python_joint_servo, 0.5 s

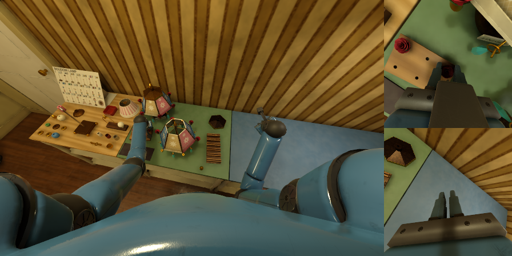R joints 28 0 128 0 -85 123, 489 -432 275, 60 -32 -74, 29 -77 57, 13. L joints 7 25 59 -3 -63 8, 647 300 39, 33 9 -94, 26 -97 0, 31. Torso joints 732. Base. Camera 100 -4 884, 54 -3 -84, -6 -100 0
right.servo_j([0.486, 0.002, 2.230, -0.001, -1.488, 2.155])
right.gripper.move(0.013)
left.servo_j([0.130, 0.433, 1.022, -0.051, -1.104, 0.147])
left.gripper.move(0.031)
torso.move(0.732)
base.move(0.000, 0.000, 0.000)

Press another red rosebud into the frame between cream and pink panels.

left.servo_j([0.118, 0.246, 1.536, -0.025, -1.372, 0.124])
left.gripper.move(0.022)
